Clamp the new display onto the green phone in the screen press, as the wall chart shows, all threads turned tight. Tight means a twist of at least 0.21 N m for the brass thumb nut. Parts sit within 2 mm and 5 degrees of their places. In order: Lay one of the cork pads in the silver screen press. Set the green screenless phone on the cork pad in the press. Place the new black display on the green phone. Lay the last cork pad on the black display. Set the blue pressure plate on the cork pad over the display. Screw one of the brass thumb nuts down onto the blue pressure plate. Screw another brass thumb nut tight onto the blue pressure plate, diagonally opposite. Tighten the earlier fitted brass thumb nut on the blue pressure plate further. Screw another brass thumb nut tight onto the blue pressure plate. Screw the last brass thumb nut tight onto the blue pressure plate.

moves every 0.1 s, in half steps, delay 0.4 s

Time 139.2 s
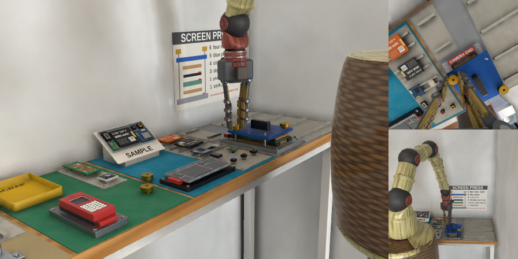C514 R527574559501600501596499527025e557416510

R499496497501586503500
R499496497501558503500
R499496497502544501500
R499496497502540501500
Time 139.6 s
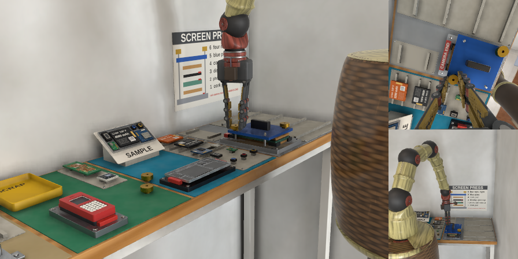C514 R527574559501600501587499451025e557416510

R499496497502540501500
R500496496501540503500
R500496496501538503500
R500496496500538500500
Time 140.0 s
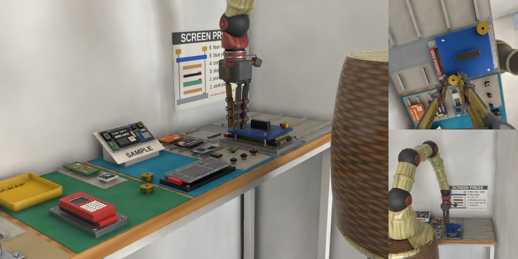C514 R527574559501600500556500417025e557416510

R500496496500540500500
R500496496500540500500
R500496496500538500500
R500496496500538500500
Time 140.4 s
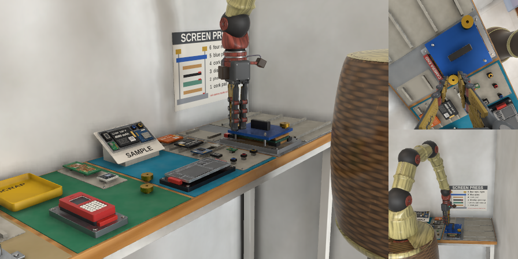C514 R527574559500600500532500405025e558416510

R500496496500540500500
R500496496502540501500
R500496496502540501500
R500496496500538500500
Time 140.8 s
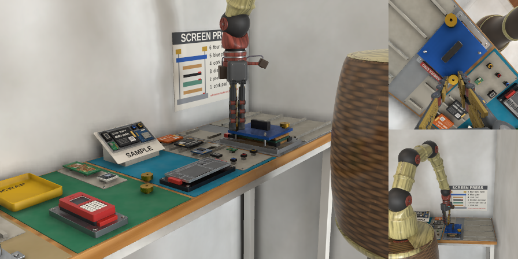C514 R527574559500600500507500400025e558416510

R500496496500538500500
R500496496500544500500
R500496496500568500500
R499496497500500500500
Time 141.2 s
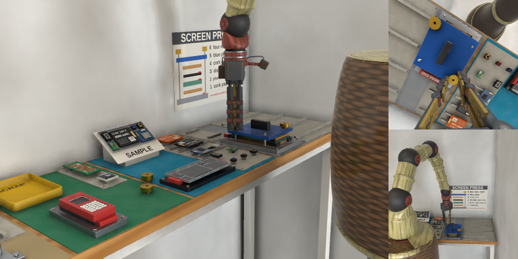C514 R527574559500600500480500402025e558416510

hold
hold
hold
hold
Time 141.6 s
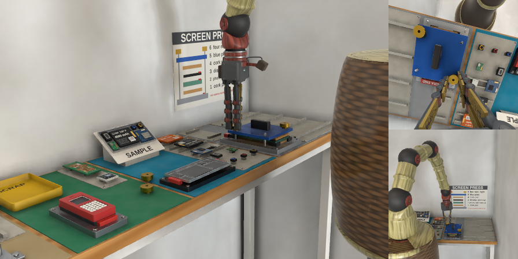C514 R527574559500600500449500414025e558416510

R500496496500508500500
R502496497500544500500
R502496497500584500500
R500496496500608500500
R500496496502614501500
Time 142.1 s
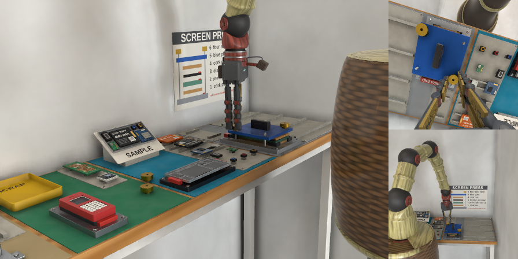C514 R527574559500600500461500408025e558416510

R500496496502614501500
R500496496500614500500
R500496496500614500500
R500496496500616500500
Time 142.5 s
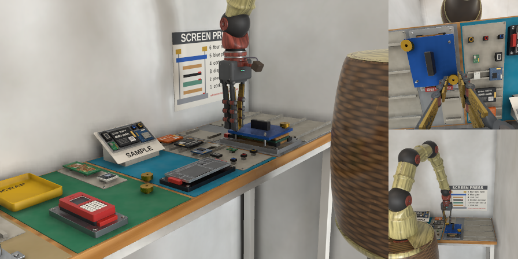C514 R527574559500600500423500436025e558416510

R499496497502616501500
R499496497502616501500
R499496497502614501500
R499496497502616501500
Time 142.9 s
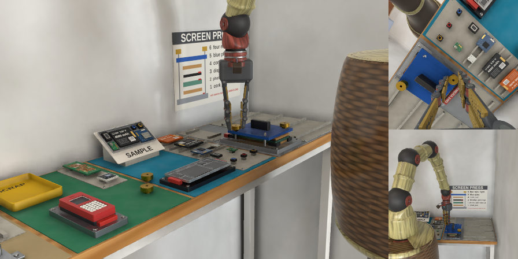C514 R527574559500600500400500509026e558416510

R499496497500616500500
R500496496500614500500
R500496496502616501500
R499496497502614501500
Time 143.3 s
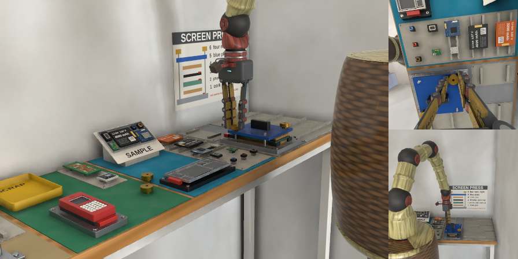C514 R527574559500600501437500578026e558416510

R500496496502614501500
R499496497502608501500
R499496497500572500500
hold
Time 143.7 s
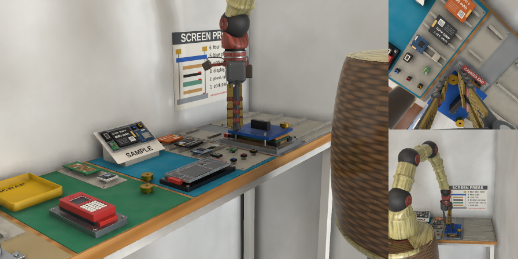C514 R527574559500600500511500599026e558416510

hold
hold
R499496497502502501510
hold
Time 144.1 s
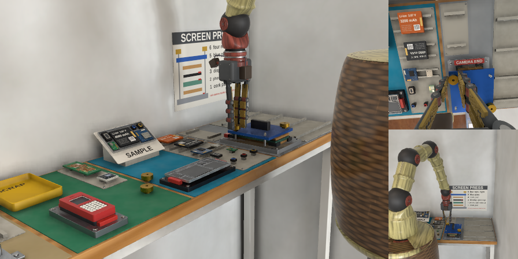C514 R527574559500600500572500570026e558416510

R499496497500500500500
hold
hold
hold
hold
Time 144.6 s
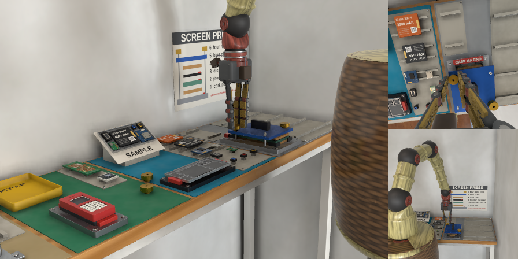C514 R527574559500600501574500568025e558416510

hold
hold
hold
R502486497
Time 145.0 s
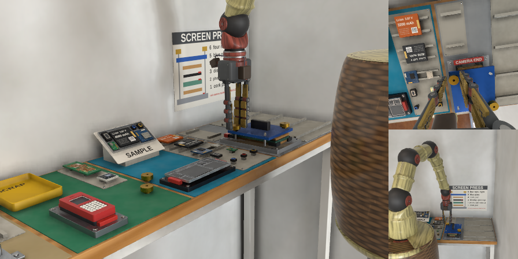C514 R526574559500600500574500568036e558416510

R500470496500498500500
R497446494502490501500
R493432489502478501508
R486434480500456500500
R478446474498434499500
R473462466498414499500
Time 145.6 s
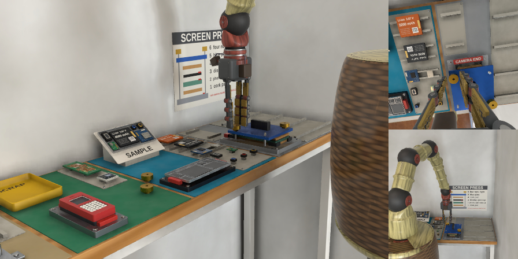C514 R527572558500600500573500568036e558415509

R468474463500402500500
R468486459500396500500
R468490459500394500500
R470494460500394500500
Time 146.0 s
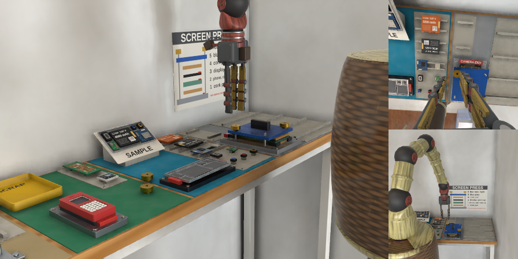C514 R524559555500600501551499586036e559406503

R470496460498394499500
R470498460498394499500
R467496460500394500500
R467496460500396500500
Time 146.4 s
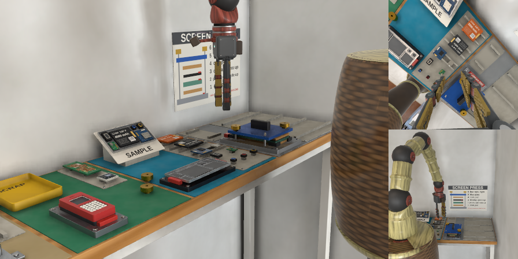C514 R517556548500600501482499598043e557403497

R469496461500396500500
R469496461497394501500
R470498460497394501500
R469496461500394500500
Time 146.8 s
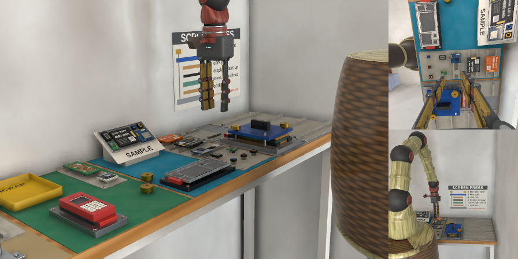C514 R511556539500600501420499560044e553402493

R469496461500396500500
R469496461500396500500
R470498460500394500500
R470498460500394500500
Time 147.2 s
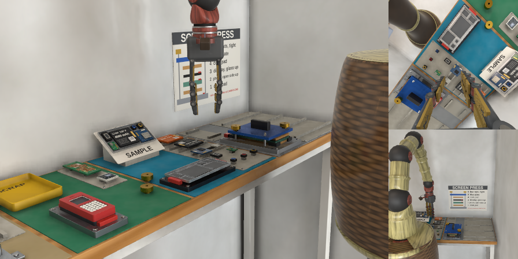C514 R504556531500600500401500489044e549401489

R469496461498394499500
R469496461498394499500
R471496462499394502500
R471498462499396502500
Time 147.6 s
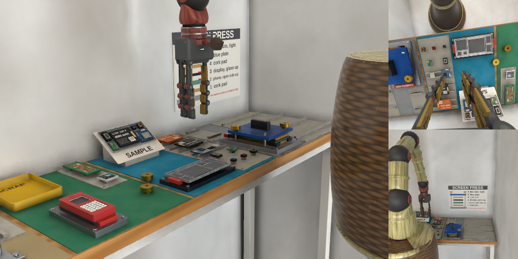C514 R497556523500600501434501425044e545401484

R471496462499396502500
R469496461500394500500
R469496461500394500500
R471498462500394500500
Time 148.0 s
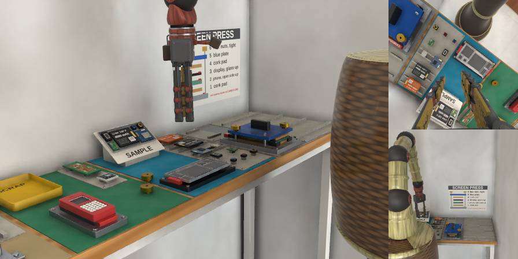C514 R490556515500600500503500400044e541402480

R471498462500394500500
R471498462498396499500
R472498461498396499500
R471500462499394502500
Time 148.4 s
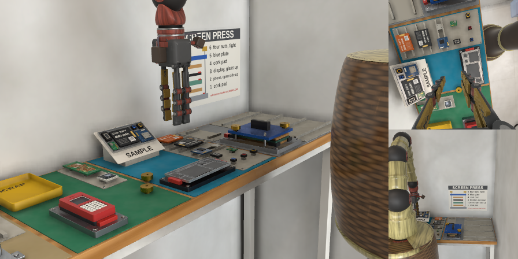C514 R484556507500600501570500428043e538402475

R471506462499396502500
R472514465499402502500
R477526468500410500500
R481540473500426500500
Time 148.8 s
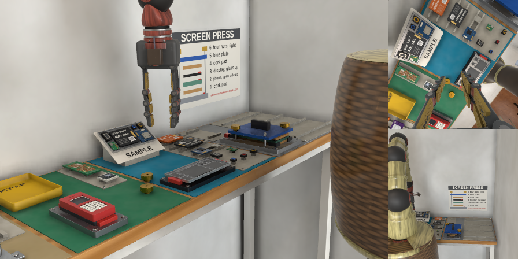C514 R477556499501600500600499494044e534403471

R485552478500442500500
R494558487499464502500
R499556495499484502500
R504542500
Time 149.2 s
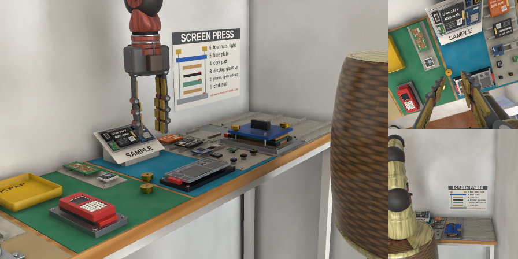C514 R471560492500600501580500560043e530406467

R502524501
R502508501
hold
hold
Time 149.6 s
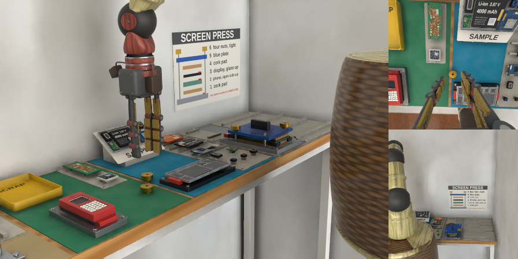C514 R468571489500600500560500580044e524415467

hold
hold
hold
R503496502
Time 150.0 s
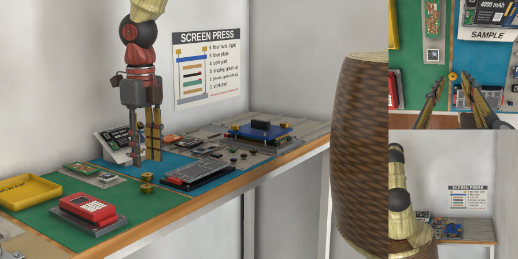C514 R468575489500600500560500580044e522418468

R505496503
hold
hold
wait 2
R502496501
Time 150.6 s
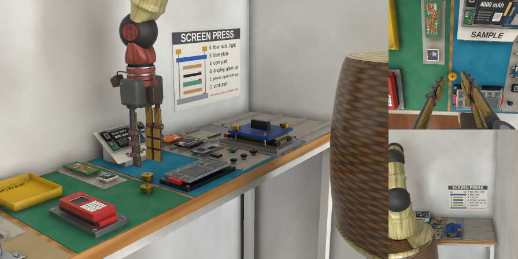C514 R468575489500600500560500580044e522418468

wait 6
R504506498
R503518495500500500496
R504530493
R503536495
R504530498
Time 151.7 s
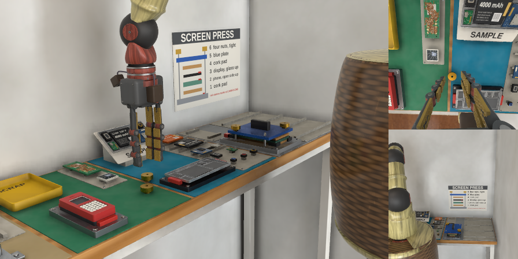C514 R468575489500600500560500580044e522418468

R504520500
R504506500
R504500500
hold
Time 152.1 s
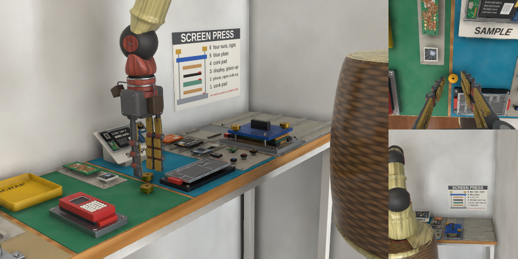C514 R468582488500600500560500580042e520422469

R503496499500500500482
hold
hold
hold
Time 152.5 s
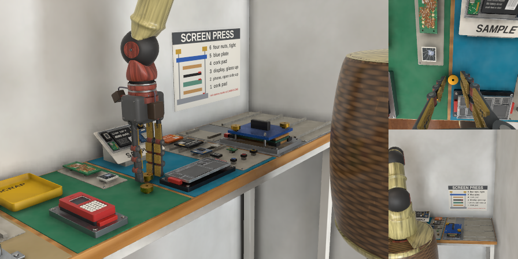C514 R469584488500600500560500580040e519424469

hold
hold
hold
R502498501499500502493
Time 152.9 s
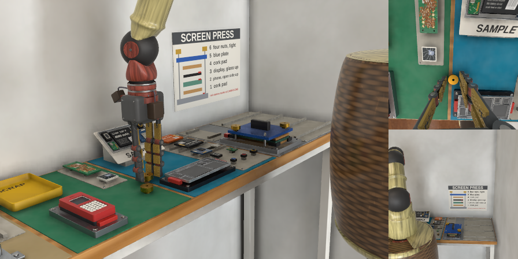C514 R469584488500600500560500580031e519424469

R502498501499500502504
hold
hold
hold
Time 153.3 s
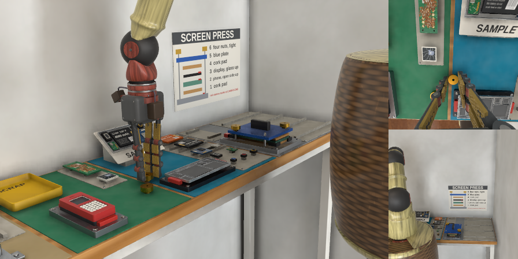C514 R469584488500600500560500580026e519424469

hold
R503498499500500500500
hold
hold
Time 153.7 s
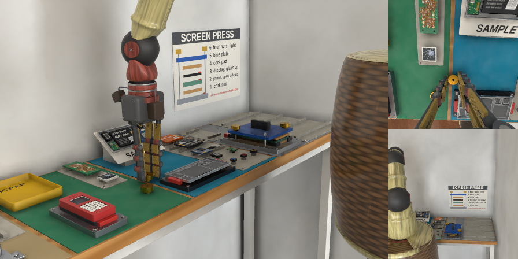C514 R469584488500600500560500580026e519424469

R503486499
R503468499
R502440501
R505414503
R509392508
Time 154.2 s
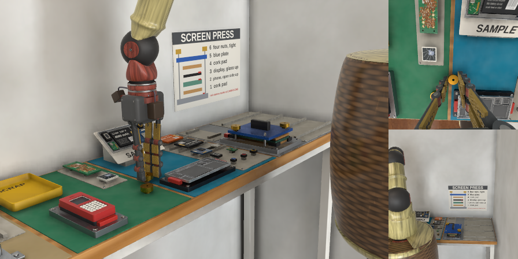C514 R469584488500600500560500580026e519424469

R518384517498504499500
R534398538498510499500
R553424561499514497500
R574458584499518497500
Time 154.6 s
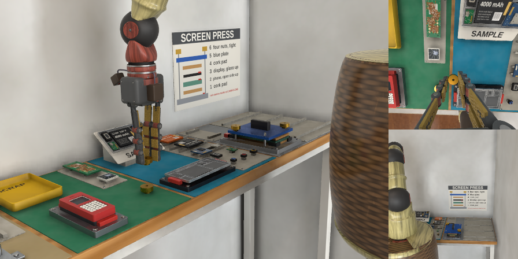C514 R469572488499600500560500580026e523416468

R585480600501522498500
R593494607501526498500
R593494607503526499500
R595496603501524498500
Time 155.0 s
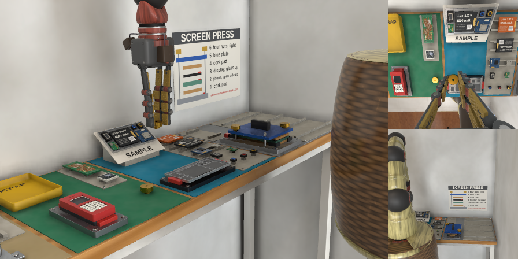C514 R476553497500600500566501575026e534402469

R593498602501524498500
R591498606503526499500
R592498609503526499500
R593496607503524499500
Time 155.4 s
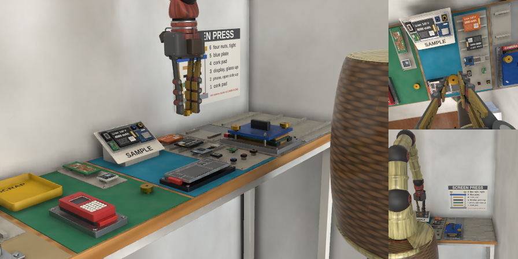C514 R494552519500600499578501563026e544399480

R594498605501524498500
R594498605501526498500
R591500606501526498500
R590504605503524499500
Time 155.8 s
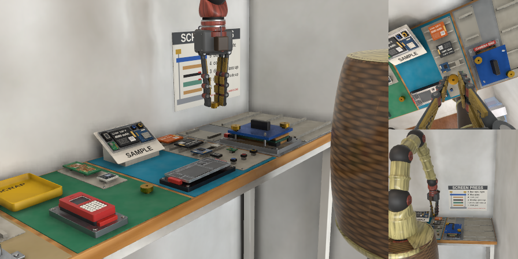C514 R512552540499600499588501548026e554399491

R585514597503522499500
R570536580501520498500
R551556560502514497500
R529566533504508498500
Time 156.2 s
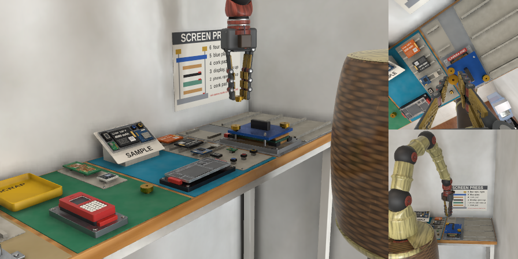C514 R531553562499600499595501532026e564402503

R513560514
R503544502503502499500
R501524498
R500510496
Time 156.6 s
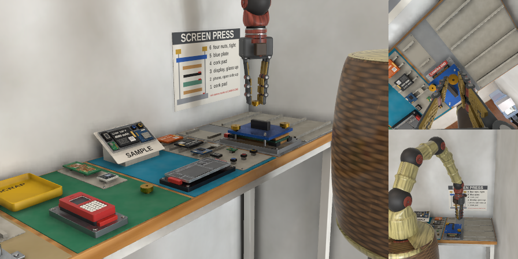C514 R544561578500600499598500520026e571410515

hold
hold
hold
hold
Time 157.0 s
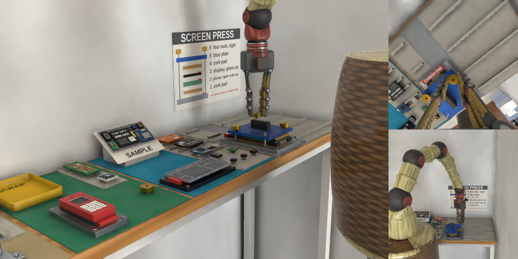C514 R545570579500600500598500519026e570417519

hold
R499496495
hold
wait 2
R499496497
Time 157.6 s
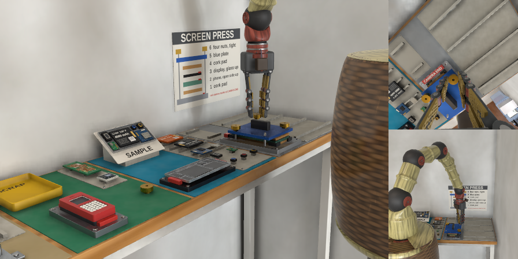C514 R545570579500600500598500519026e570418519

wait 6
R499498497
R499500497
R498504499501518503500
R498504499502552501500
R499504497500578500500
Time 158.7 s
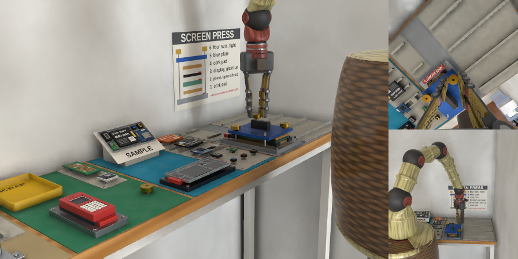C514 R545570578500600500598500519026e570418519

R499502497500588500500
R499502497500588500500
R501502498500588500500
R501502498500590500500
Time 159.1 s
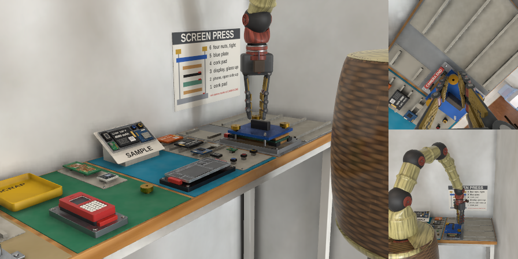C514 R544572579500600500600500496026e570419519

R501504498500590500500
R501504498500588500500
R501504498500588500500
R501502498501590498500
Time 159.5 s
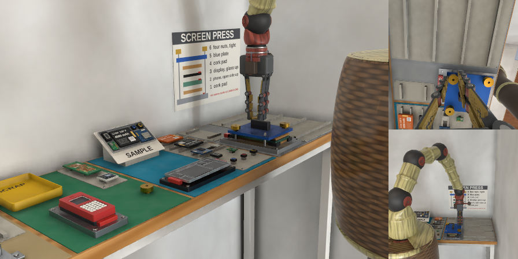C514 R544573579500600500579500439026e569420520

R501502498501590498500
R502500497500588500500
R502500497502588501500
R502500497502590501500
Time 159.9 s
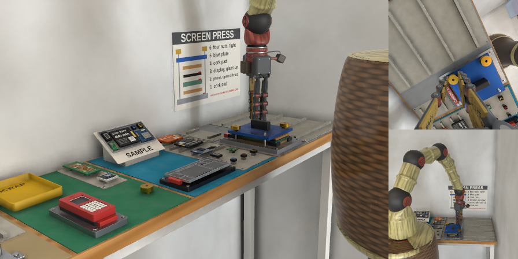C514 R544573579499600500528500404026e570420520

R500500496500590500500
R500500496500588500500
R500500496500588500500
R500500496500588500500
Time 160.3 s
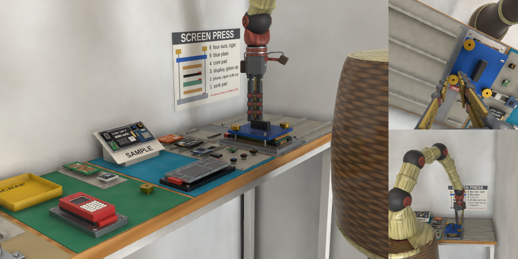C514 R544573579500600500466500406026e570420520

R500500496500590500500
R500500496500590500500
R500500496500590500500
R500500496500588500500
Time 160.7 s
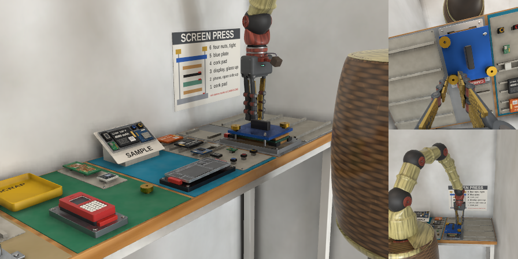C514 R544573579500600500417500444026e570420520

R500502496500588500500
R500502496500588500500
R500500496500590500500
R500500496500590500500
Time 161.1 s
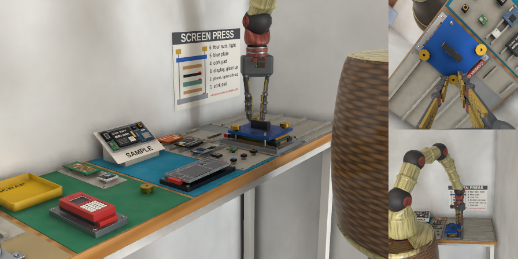C514 R544573579500600500400500504026e570420520

R500500496500588500500
R500502496500588500500
R499502497500590500500
R499500497500590500500
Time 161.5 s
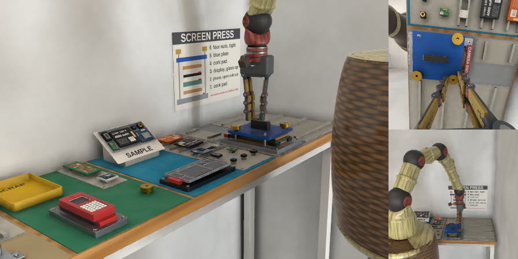C514 R544573579500600500421500562026e570420520

R499500497500588500500
R499500497500588500500
R499500497500588500500
R499502497500590500500
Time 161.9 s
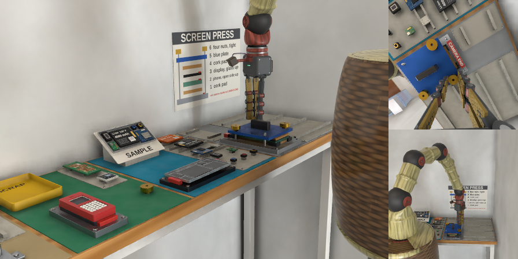C514 R544573579500600500472500596026e569420520

R499500497500590500500
R499500497500588500500
R499500497500582500500
R499500497500554500500
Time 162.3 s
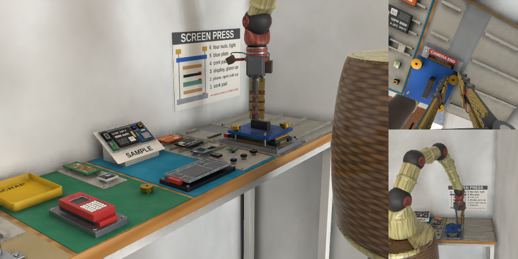C514 R544573579500600500534500594026e569420520

hold
R499500497500504500500
hold
hold
